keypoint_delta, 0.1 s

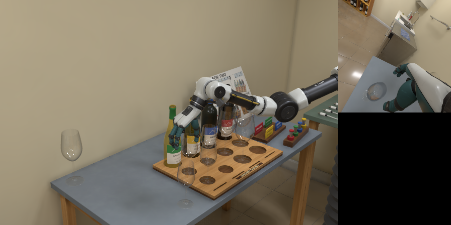R 66 713 1397, 0 100 0, -84 0 -54, 81, tips 15 -1 124, 24 95 125, 6 95 125, -10 40 66, -22 39 60. Base. Camera 989, 0 39 92, 100 0 0

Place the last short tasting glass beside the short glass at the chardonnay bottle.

R500500499504500504497500499t500500500i500500500m500500500r500500500l500500500 B490495508
